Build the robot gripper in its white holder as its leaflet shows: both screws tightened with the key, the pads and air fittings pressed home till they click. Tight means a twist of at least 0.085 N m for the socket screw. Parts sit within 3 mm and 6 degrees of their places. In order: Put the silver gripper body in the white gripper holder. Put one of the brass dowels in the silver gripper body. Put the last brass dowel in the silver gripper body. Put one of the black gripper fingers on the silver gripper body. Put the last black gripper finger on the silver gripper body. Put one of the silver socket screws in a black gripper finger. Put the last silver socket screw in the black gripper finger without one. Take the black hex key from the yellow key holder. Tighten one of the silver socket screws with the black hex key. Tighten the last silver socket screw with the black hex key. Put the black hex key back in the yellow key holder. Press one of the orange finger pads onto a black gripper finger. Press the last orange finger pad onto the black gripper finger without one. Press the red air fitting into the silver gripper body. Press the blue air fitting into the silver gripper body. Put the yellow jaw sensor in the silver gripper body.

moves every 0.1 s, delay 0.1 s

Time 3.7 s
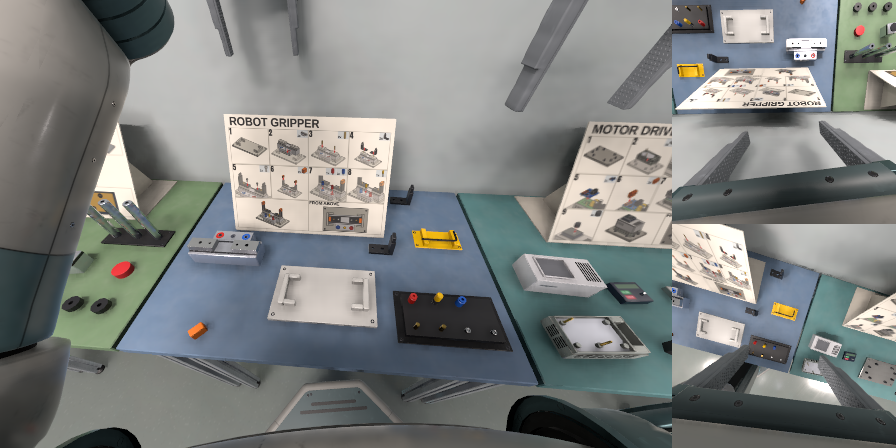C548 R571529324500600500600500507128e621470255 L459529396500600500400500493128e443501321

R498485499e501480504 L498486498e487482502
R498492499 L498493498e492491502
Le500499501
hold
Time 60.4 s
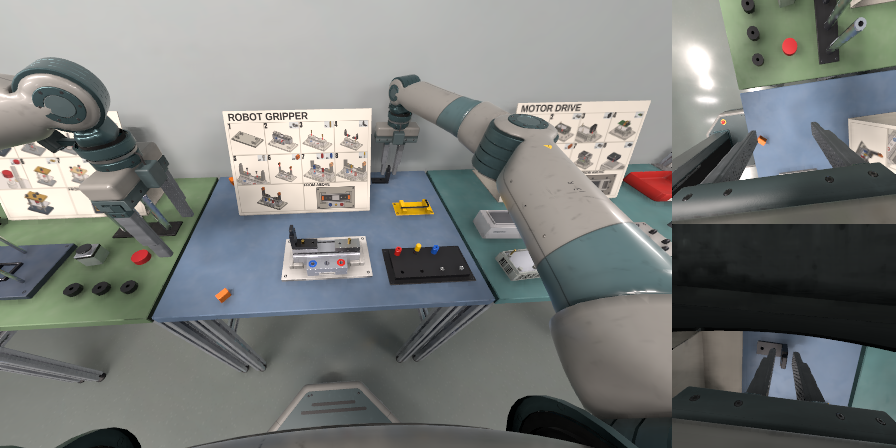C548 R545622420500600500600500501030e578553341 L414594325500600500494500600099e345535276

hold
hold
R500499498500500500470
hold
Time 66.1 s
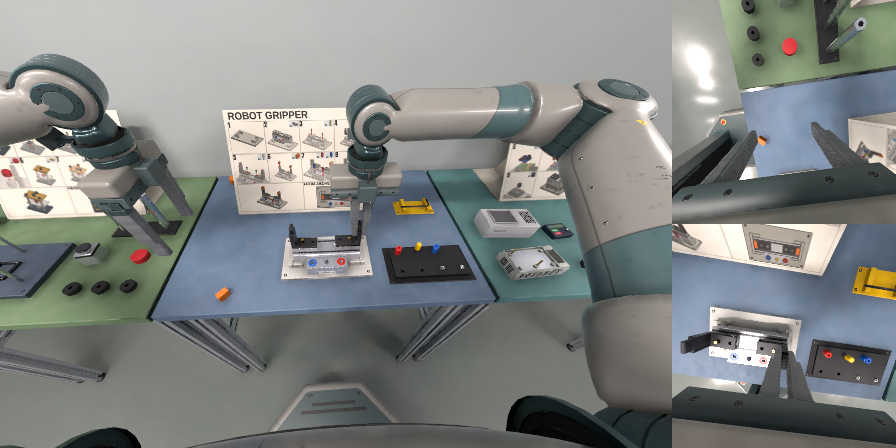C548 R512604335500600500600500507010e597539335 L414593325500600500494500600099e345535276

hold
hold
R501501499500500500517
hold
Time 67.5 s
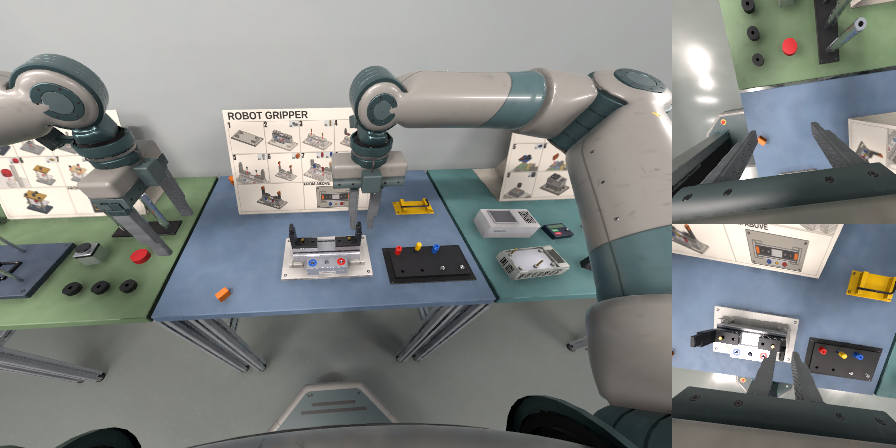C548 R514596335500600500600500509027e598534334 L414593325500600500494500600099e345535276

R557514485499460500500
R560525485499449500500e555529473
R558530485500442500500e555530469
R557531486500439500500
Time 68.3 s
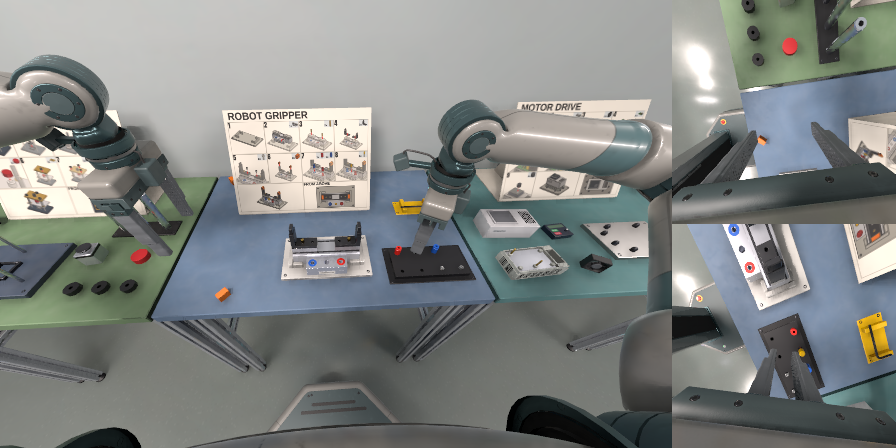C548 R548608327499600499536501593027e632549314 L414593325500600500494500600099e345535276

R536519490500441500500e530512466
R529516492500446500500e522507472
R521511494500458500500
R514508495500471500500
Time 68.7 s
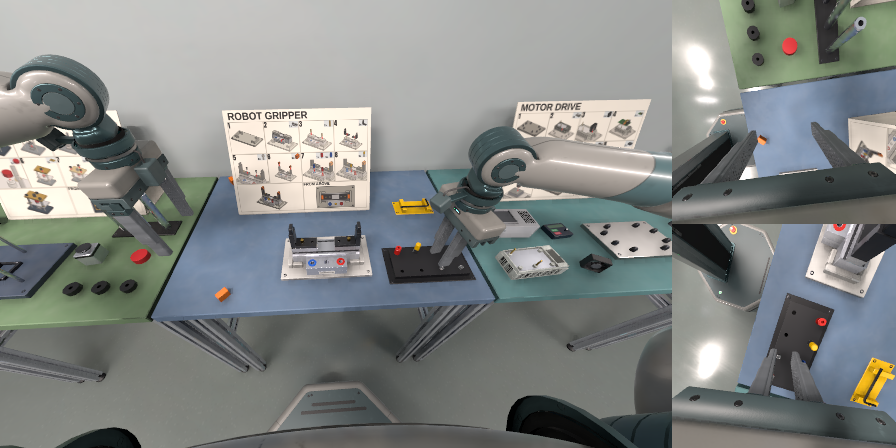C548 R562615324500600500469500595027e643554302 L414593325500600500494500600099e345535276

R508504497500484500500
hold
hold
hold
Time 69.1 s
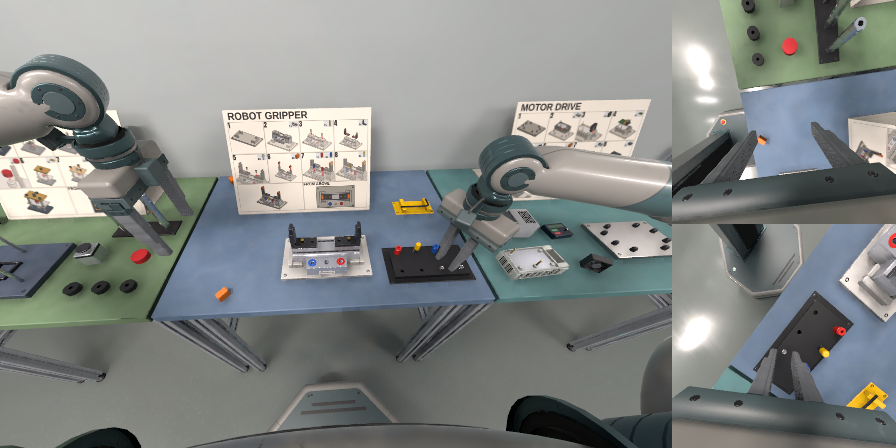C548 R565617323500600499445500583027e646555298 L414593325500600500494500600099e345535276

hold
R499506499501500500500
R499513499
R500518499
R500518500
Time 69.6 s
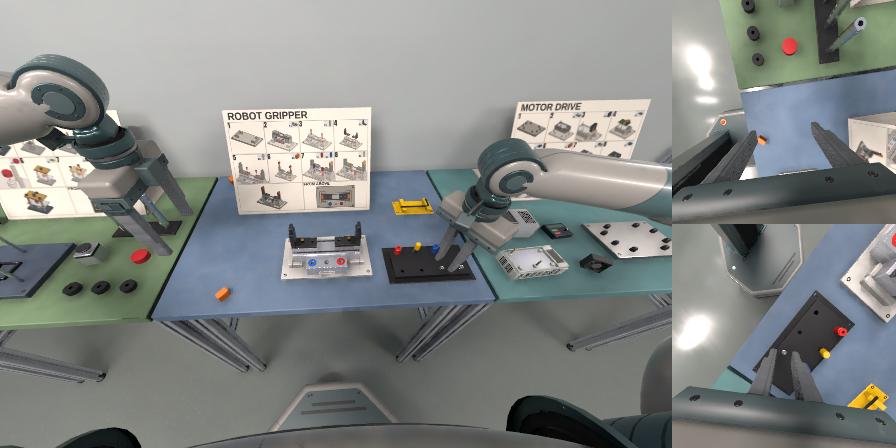C548 R565619323500600500445500583027e646556298 L414593325500600500494500600099e345535276

R500515499
R500510499
R500505499
hold
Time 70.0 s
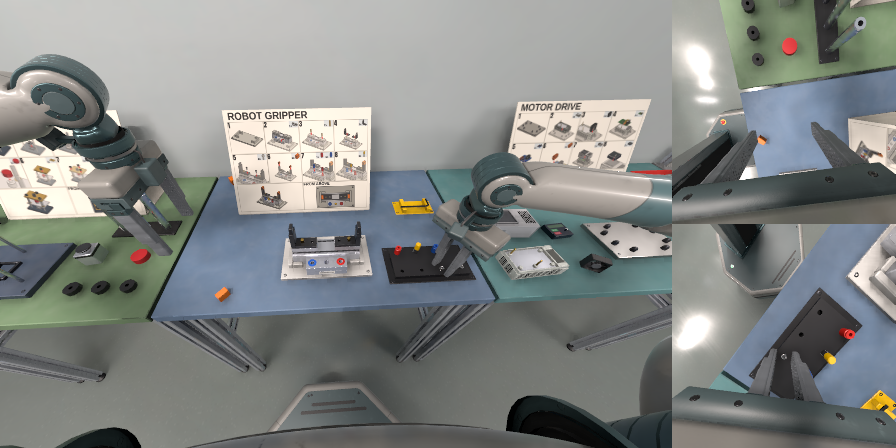C548 R565625323500600500445500583027e646559298 L414593325500600500494500600099e345535276

hold
hold
R500499499500500500473
hold
hold
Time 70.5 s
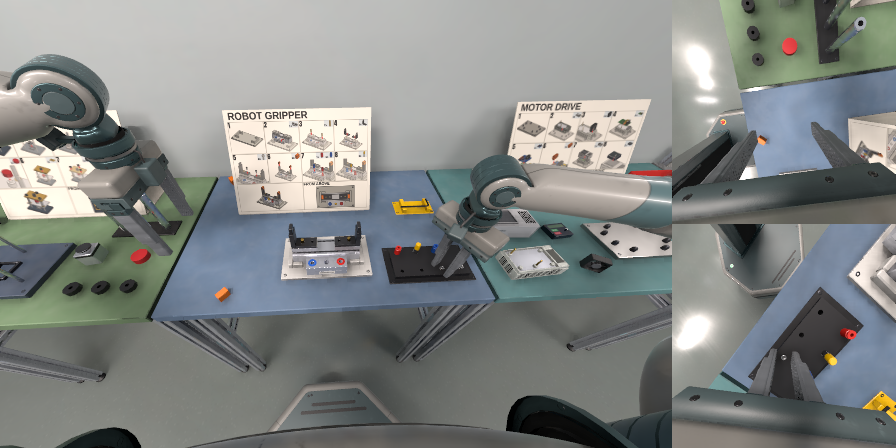C548 R565625323500600500445500583019e646559298 L414593325500600500494500600099e345535276

hold
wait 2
R500488499
R497476498500499500500
R486461497500493500500
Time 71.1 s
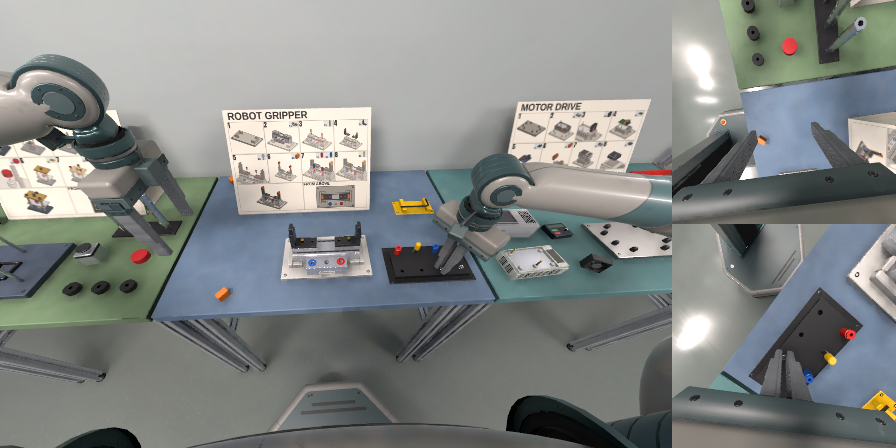C548 R565624323500600500445500583008e646559298 L414593325500600500494500600099e345535276

R470455494500485500500
R452458491500472500500
R437467489500460500500e445479558
R428476488499448500500
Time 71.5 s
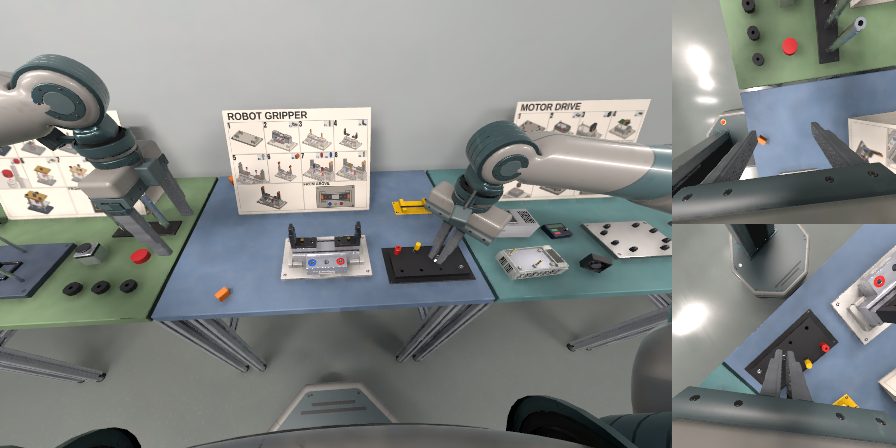C548 R554610322500600501429499570008e640552306 L414593325500600500494500600099e345535276

R425481491499441500500
R424484496499438500500
R424484503500437501500
R425485510500437501500
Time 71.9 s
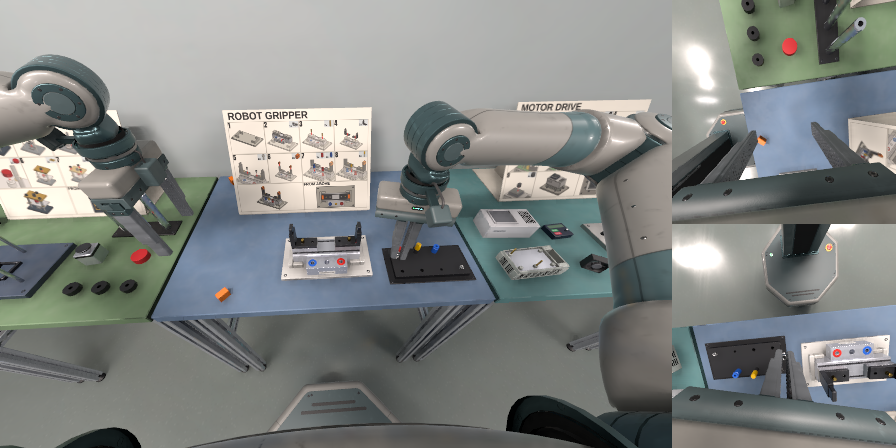C548 R530603319501600500400501509008e616547327 L414593325500600500494500600099e345535276

R427485516500437501500
R428486522500436501500e428500525
R430488526500437501500e433497519
R436495527501441502500e442489512
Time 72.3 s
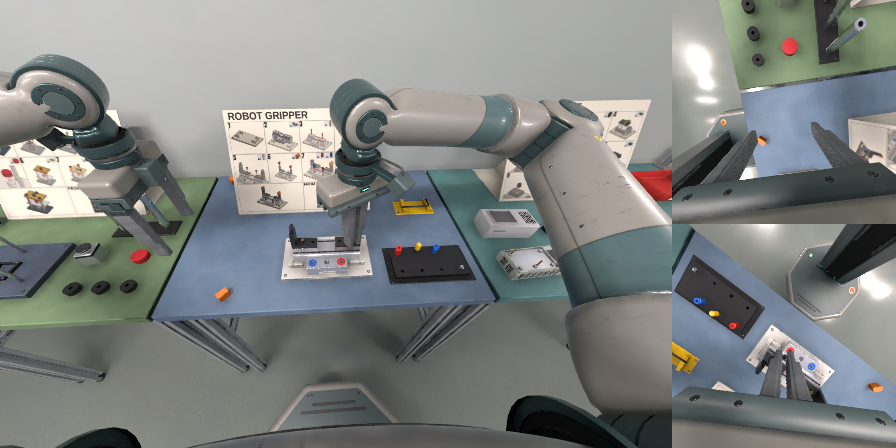C548 R504599325501600499421500439008e589547339 L414593325500600500494500600099e345535276

R444504525501447502500e452493508
R459515519501459502500e466504505
R474523512501470501500e478515504
R488523506501483501500
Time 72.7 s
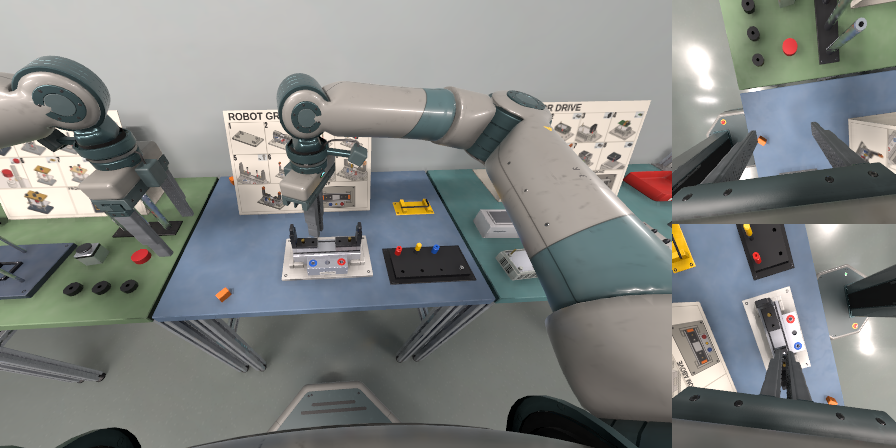C548 R486601332500600499468499405008e570544342 L414594325500600500494500600099e346535276

R497518502
R500510500
R501504500
hold
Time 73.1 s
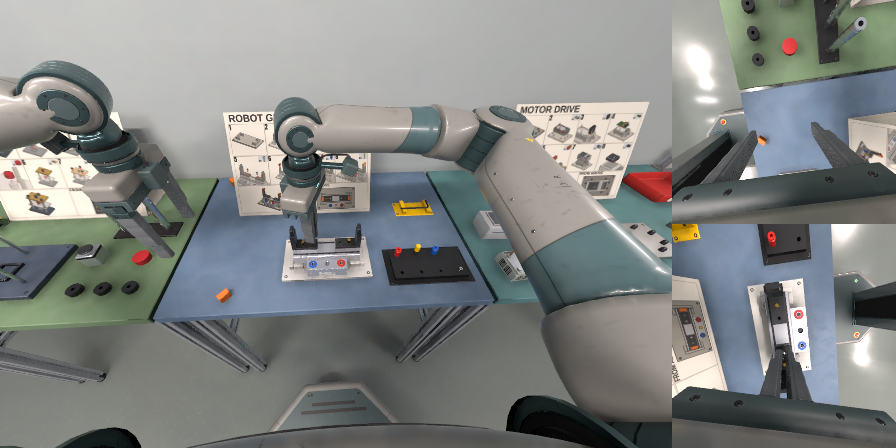C548 R484608333500600500479500402008e567550343 L414595325500600500494500600099e345535276

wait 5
R502499499
hold
hold
hold
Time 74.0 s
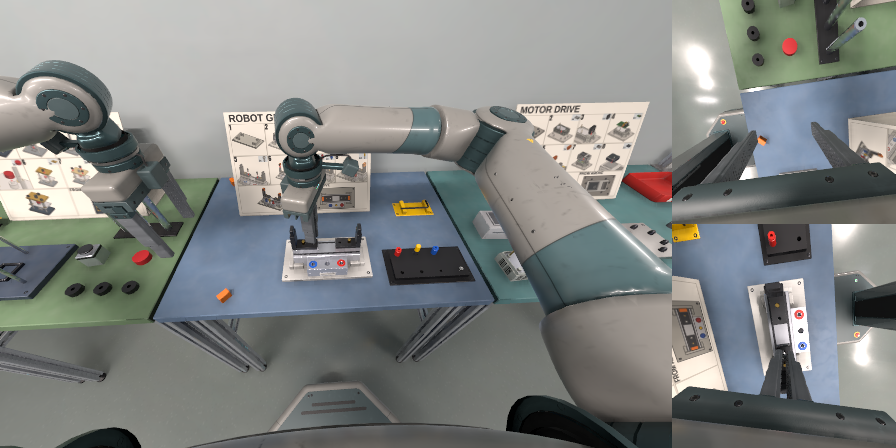C548 R484608334500600500478500402008e568550343 L414595325500600500494500600099e346535276

R501501499
R501503499
R501504499
R501504499
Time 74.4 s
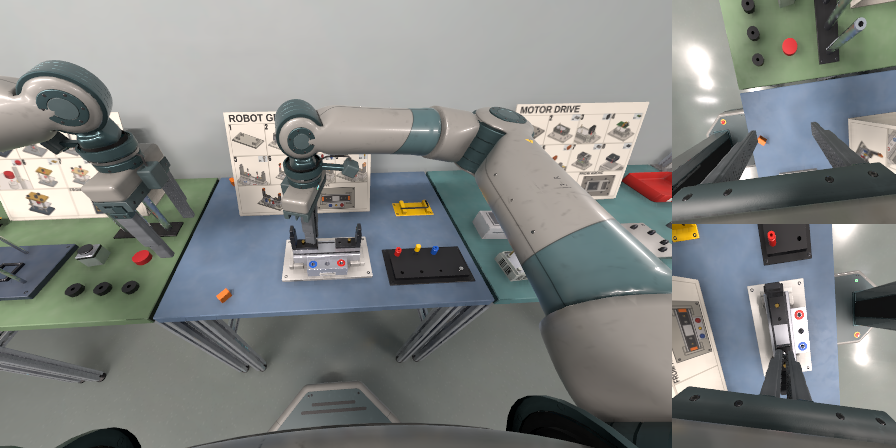C548 R484609334500600500478500402008e568551343 L414595325500600500494500600099e345535276

R501503499
R501503499
R501503499
R501503499
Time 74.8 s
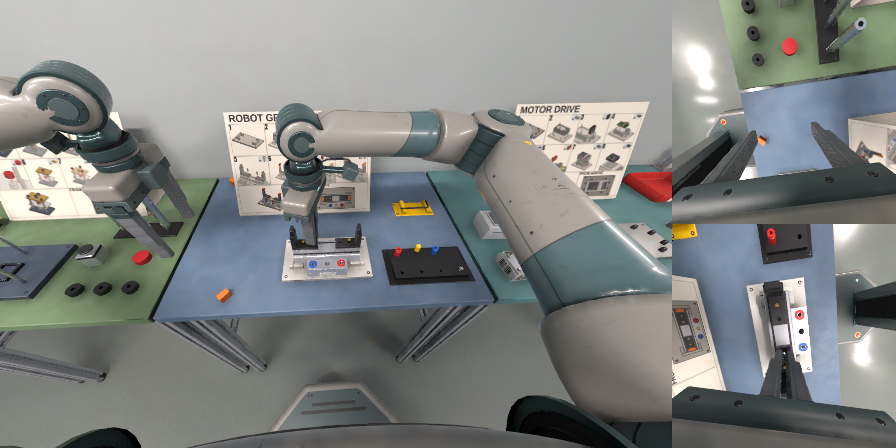C548 R484610334500600500478500402008e568552343 L414595325500600500494500600099e345535276

hold
hold
hold
R501501499
R501503499
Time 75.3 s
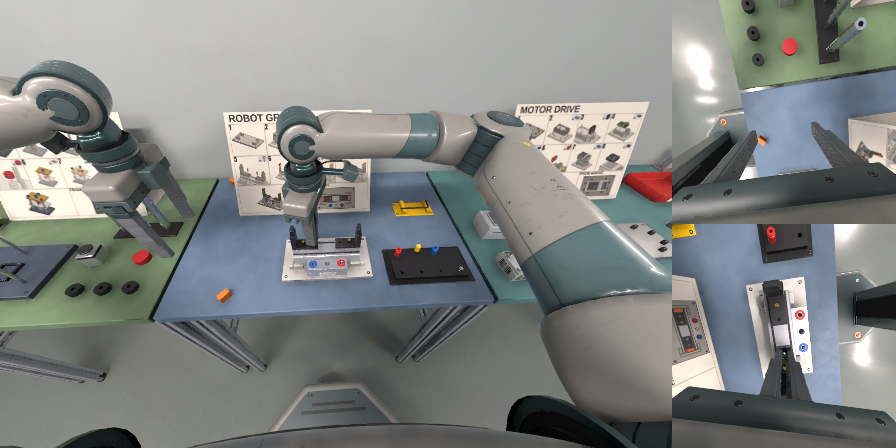C548 R484611334500600500478500402008e568552343 L414595325500600500494500600099e345535276

R501504499
R501504499
hold
hold
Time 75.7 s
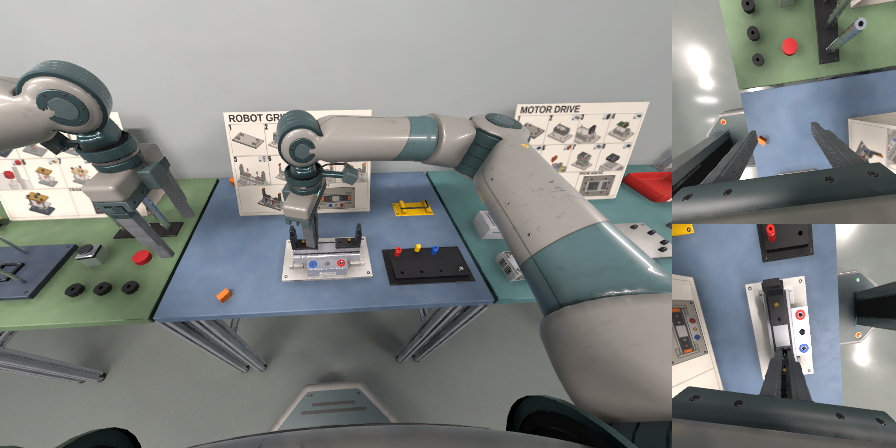C548 R484612334500600500478500402008e568553343 L414595325500600500494500600099e345535276

R501501499500513500500
R501501499500528500500
R501501499500545500500
R501501499500557500500
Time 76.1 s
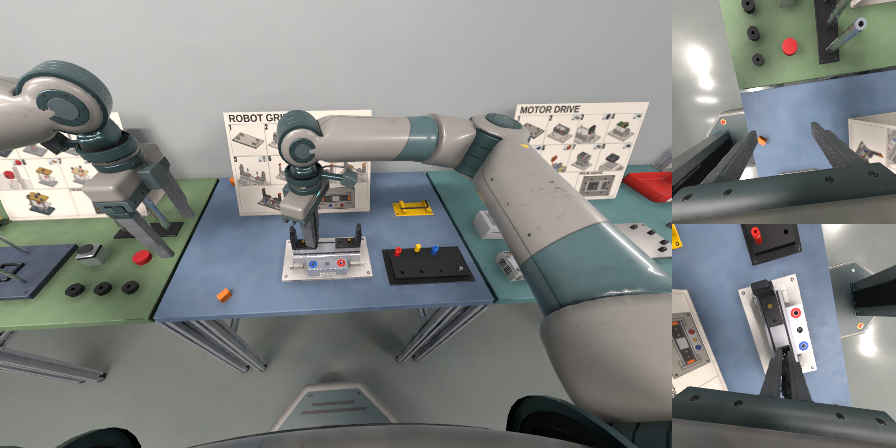C548 R484612334500600500461500408008e568553343 L414595325500600500494500600099e345535276

R501501499500564500500
R501501499500567500500
R501500499500567500500e500498499
R501500499500567500500
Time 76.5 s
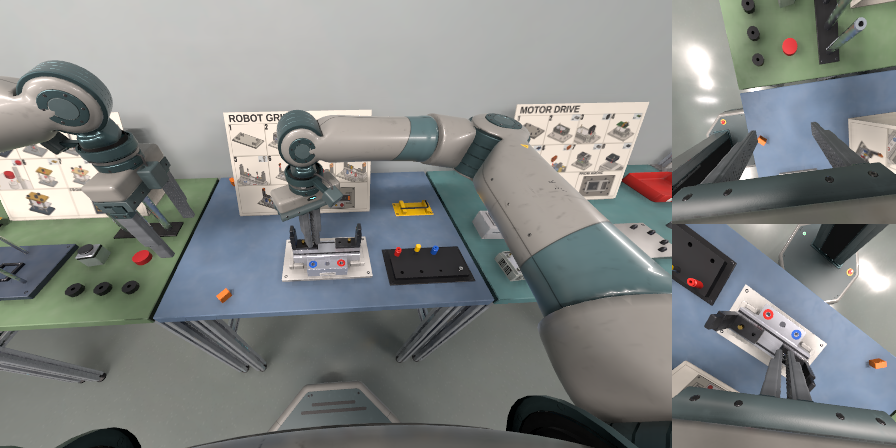C548 R484612334500600500410500457008e568553343 L414595325500600500494500600099e345535276

R501500499500567500500
R501500499501567500500
R501500499501567500500e499498500
R501500499500567500500
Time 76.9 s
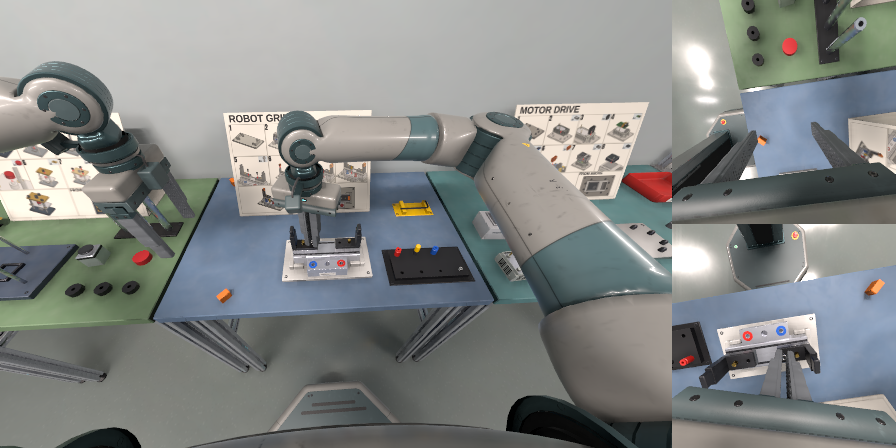C548 R484613334500600500406500533008e568553343 L414595325500600500494500600099e345535276

R501500499500567500500
R501500499500567500500e499498500
R501500499500567500500
R501500499500567500500
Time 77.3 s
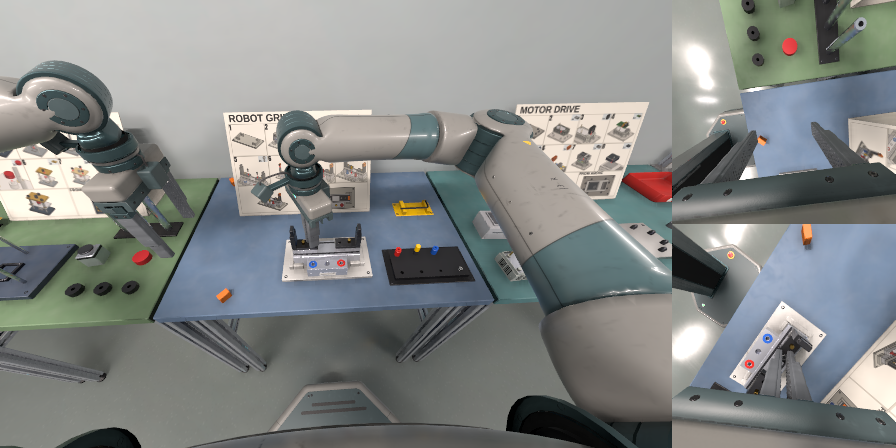C548 R484613334500600500457500590008e568552343 L414595325500600500494500600099e345535276

R501500499500567500500
R501500499500567500500e501497500
R501500499500567500500
R501500499500567500500
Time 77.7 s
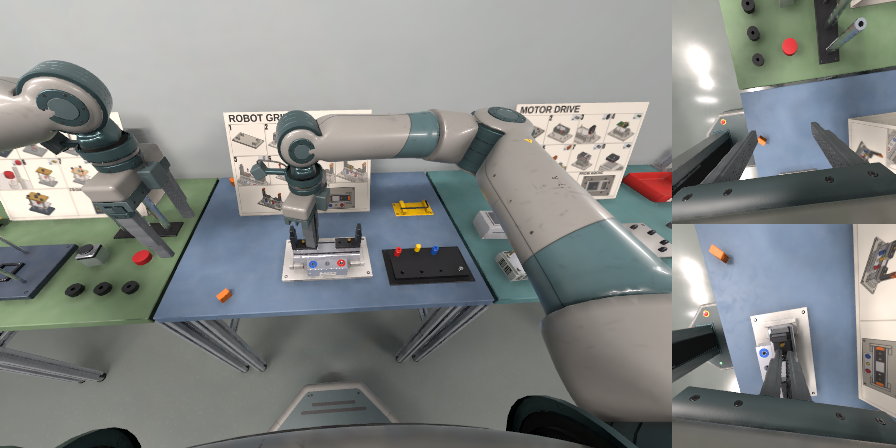C548 R484613334500600500533500594008e568551343 L414595325500600500494500600099e345535276

R501500499500567500500
R501500499500567500500
R501500499500566500500e501497500
R501500499500566500500
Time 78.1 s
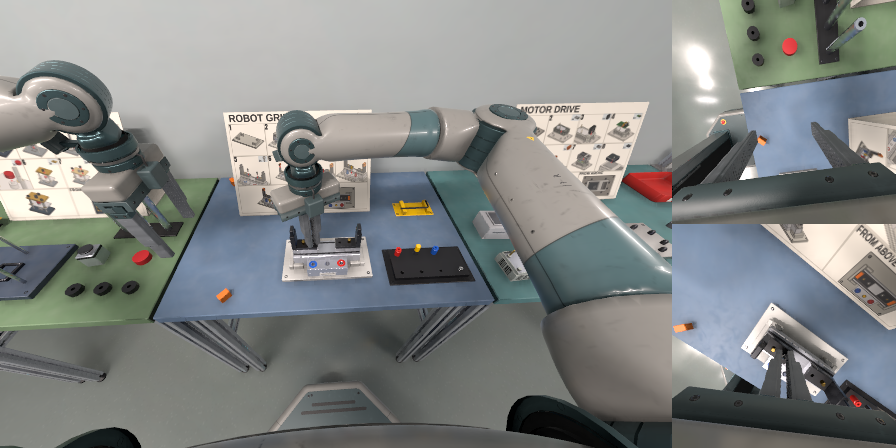C548 R484613334500600500590500543008e568550343 L414595325500600500494500600099e345535276

R501500499500567500500
R501500499500567500500
R501500499501567500500
R501500499501565500500e501496500
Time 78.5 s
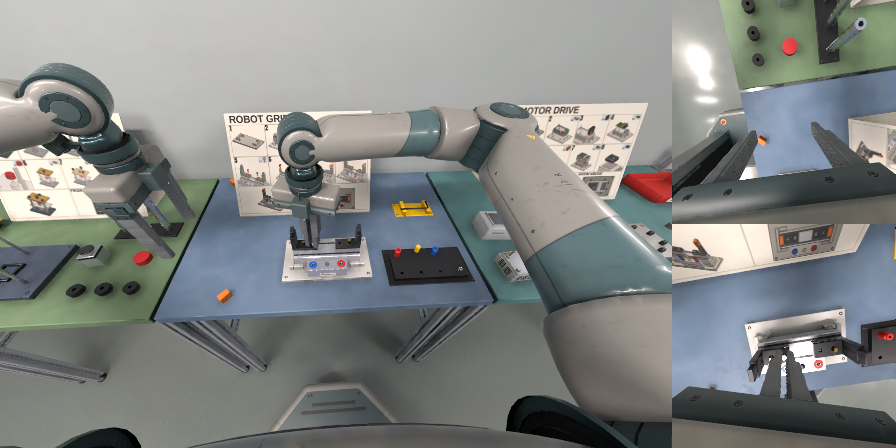C548 R484613334500600499594500467008e568549343 L414595325500600500494500600099e345536276

R501500499500558500500
R501500499500548500500
R501500499500530500500
R501500499500515500500
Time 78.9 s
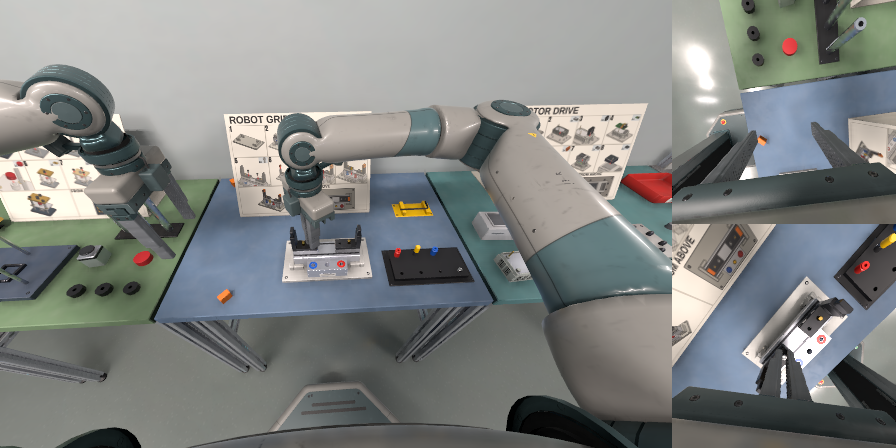C548 R484614334500600500555500416008e568548343 L414596325500600500494500600099e345536276

hold
hold
hold
R501500499500499500514
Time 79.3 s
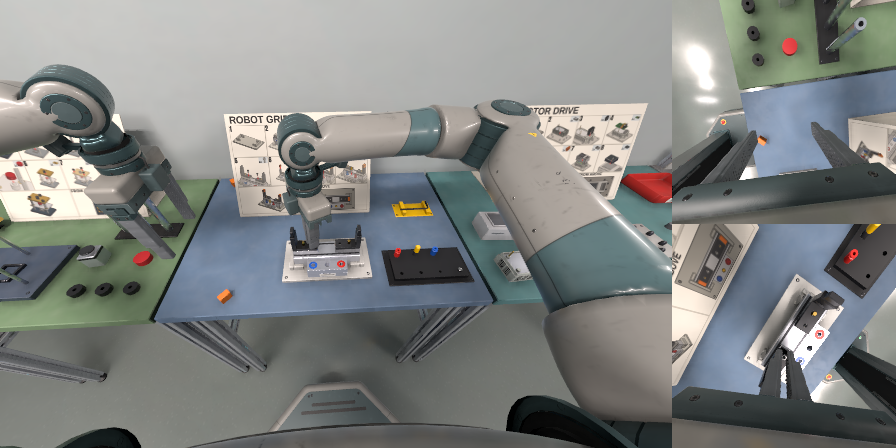C548 R484614334500600500548500412008e568548343 L414596325500600500494500600099e345536276

R501500499500499500511
hold
hold
hold
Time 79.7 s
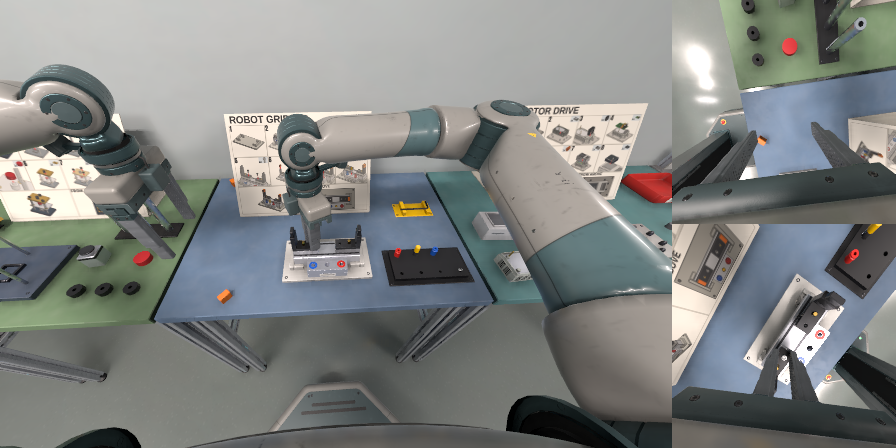C548 R484614333500600500548500412019e568548343 L414596325500600500494500600099e345536276

hold
R502488499
R503477499500499500500
R511464496500494500500
R521459492500487500500
R538467485500476500500
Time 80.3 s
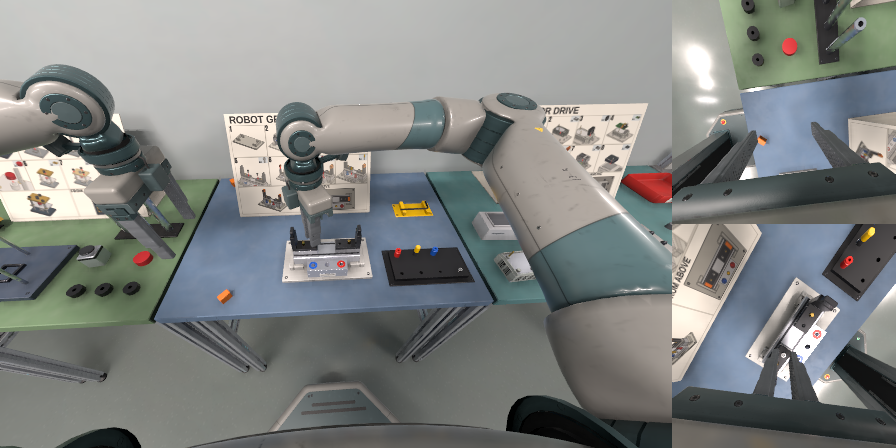C548 R485608333500600500550500413019e569544342 L414596325500600500494500600099e345536276

R551480480500466500503
R560497477500455500500
R563507476500446500500
R564514477499440500500
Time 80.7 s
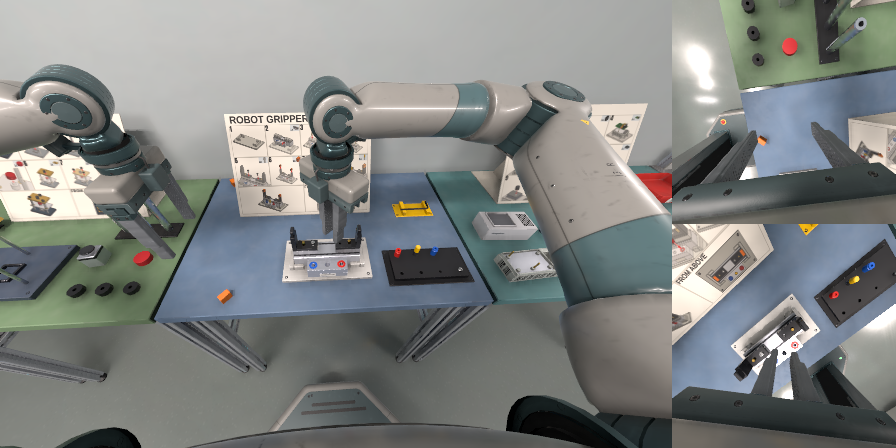C548 R499600328500600500577500436022e583541340 L414596325500600500494500600099e345536276

R564516478499437499503
R564516481499436499500
R564516484500437499500
R563516489500439499500
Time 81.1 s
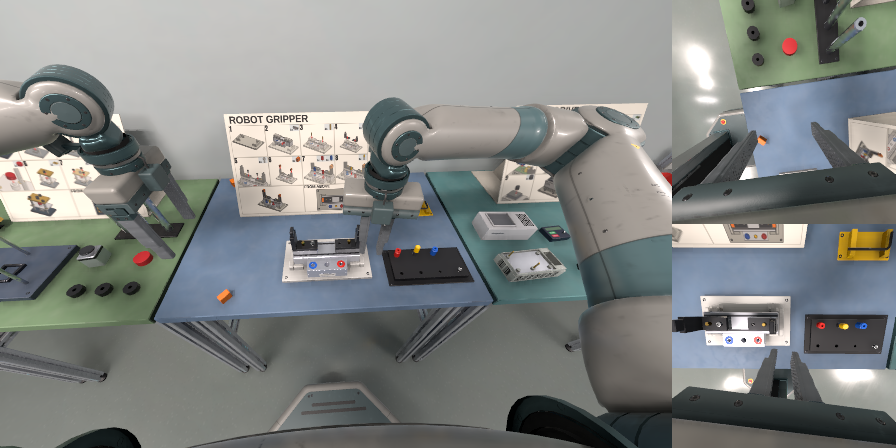C548 R520605321499600500600501502025e604548333 L414596325500600500494500600099e345536276

R561516493500442499503
R558515497500444499500
R556514501499446499500
R554513504500447499500
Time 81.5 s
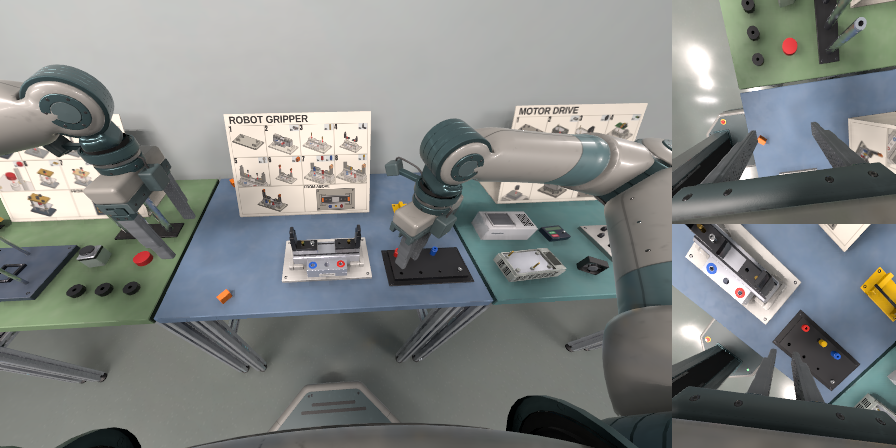C548 R541610319499600500576500565028e625556321 L414596325500600500494500600099e345536276

R552513506500448499500e544507454
R550513506500448499500
R548512506500447499500
R545511506501446500500
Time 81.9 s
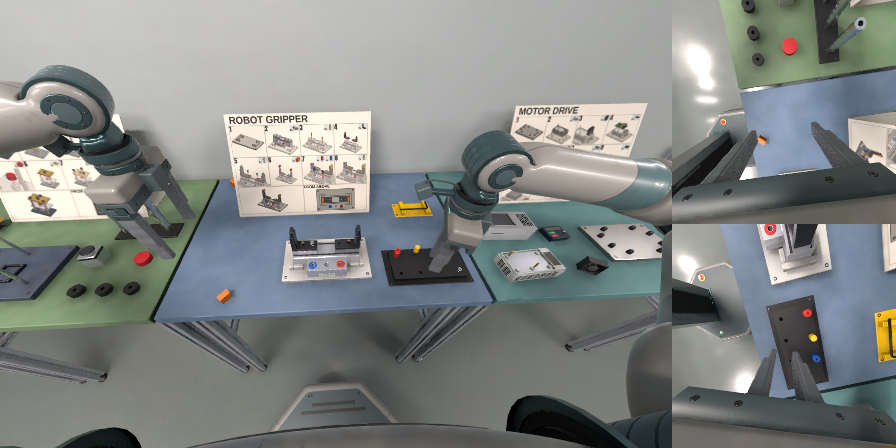C548 R559615321500600500524501597028e641559305 L414596325500600500494500600099e345536276

R541510505501449500500
R535508504501455500500
R527507503500465499500
R519504502500476500500
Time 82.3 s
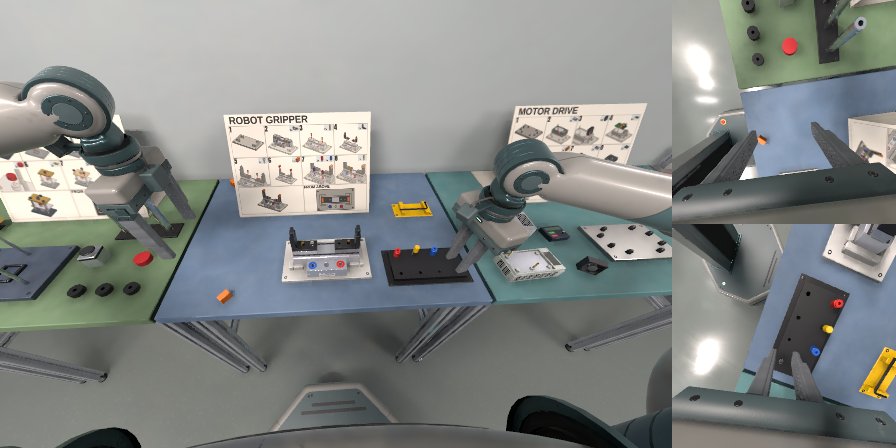C548 R573619323500600500465500594028e651560291 L414596325500600500494500600099e345536276

R511502501500485500500
hold
hold
hold
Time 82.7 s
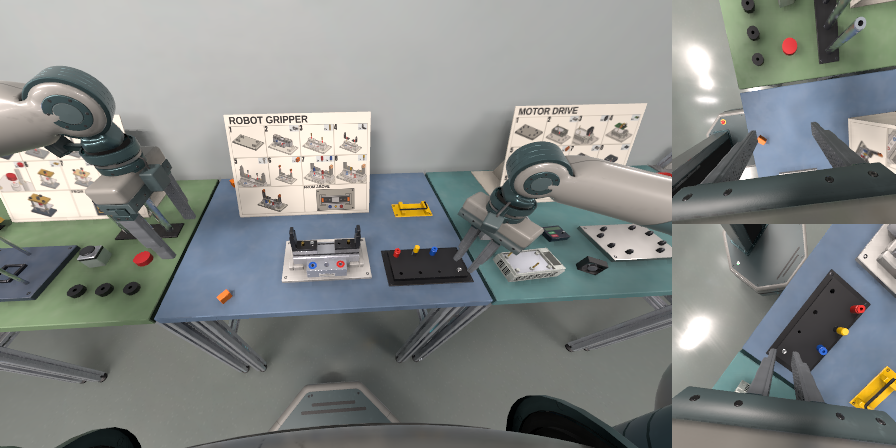C548 R578620324500600499445500583028e654560286 L414596325500600500494500600099e345536276

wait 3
R499500499
R498500499
hold
hold
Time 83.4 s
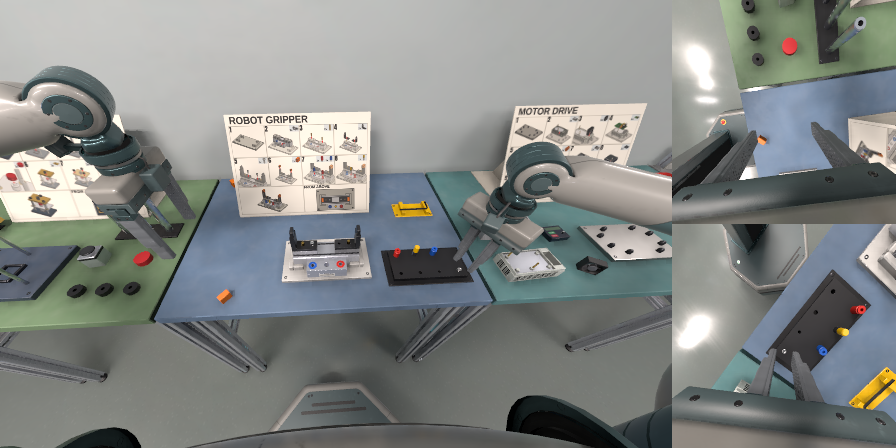C548 R578620324500600500445500583028e653560286 L414596325500600500494500600099e345536276

hold
R500506499
R500513499
R500518499
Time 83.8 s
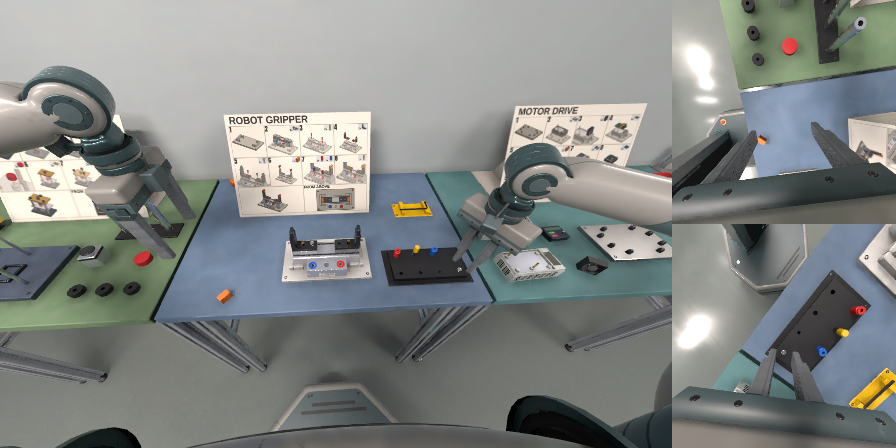C548 R577621324500600500445500583028e653560287 L414596325500600500494500600099e345536276

R501518499
R500514499
R500510500501500500500
hold
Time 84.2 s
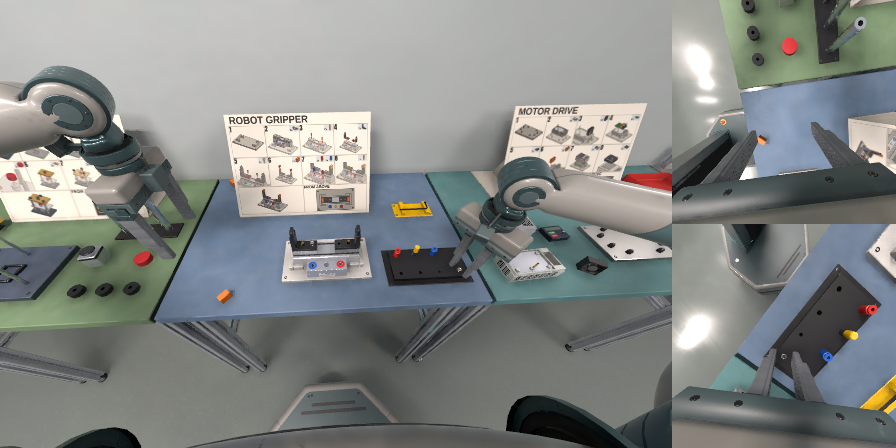C548 R577627324500600500445500583028e653563286 L414596325500600500494500600099e345536276

hold
hold
hold
R500499499500500500472
hold
